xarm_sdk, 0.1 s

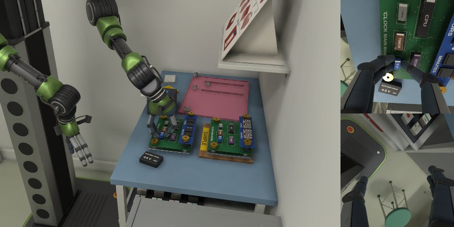R 147 -206 783, 26 -13 -96, 70 -65 28, 126, tips 0 -75 146, 12 74 147, -12 74 147. L 430 -106 844, 0 0 -100, 100 -2 0, 11, tips 0 15 145, 12 -13 146, -12 -13 147. Base. Camera 600 -1062 1503, -13 85 -51, 99 15 2
right.set_servo_cartesian([146.6, -205.6, 782.6, 163.8, -4.3, 48.4])
right.set_gripper_position(850)
right.move_thumb(0.0, -74.9, 145.6)
right.move_index(11.5, 73.7, 146.7)
right.move_middle(-11.5, 73.7, 146.7)
left.set_servo_cartesian([430.0, -106.3, 843.7, -179.8, -0.1, 88.6])
left.set_gripper_position(72)
left.move_thumb(0.0, 14.7, 145.2)
left.move_index(11.5, -13.1, 146.4)
left.move_middle(-11.5, -12.9, 146.5)
base.move(0.0, 0.0, 0.0)

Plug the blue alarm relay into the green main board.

right.set_servo_cartesian([146.6, -205.5, 782.7, 163.8, -4.3, 48.4])
right.move_index(11.5, 73.6, 146.7)
right.move_middle(-11.5, 73.6, 146.7)
left.set_servo_cartesian([429.8, -106.3, 849.2, -179.9, -0.1, 88.6])
left.set_gripper_position(118)
left.move_thumb(0.0, 18.8, 145.2)
left.move_index(11.5, -16.2, 146.3)
left.move_middle(-11.5, -16.9, 146.5)
